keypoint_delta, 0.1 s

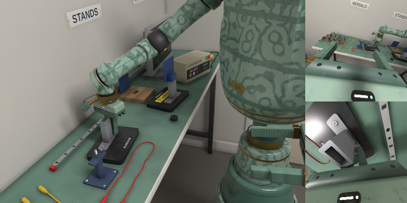R -181 531 796, 0 100 0, -80 0 60, 14. L 167 310 375, -94 12 32, 32 2 95, 110. Base. Camera 567, -3 47 88, 100 7 0

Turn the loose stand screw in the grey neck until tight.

R499500500517501514483501487 L500500500 B500500500
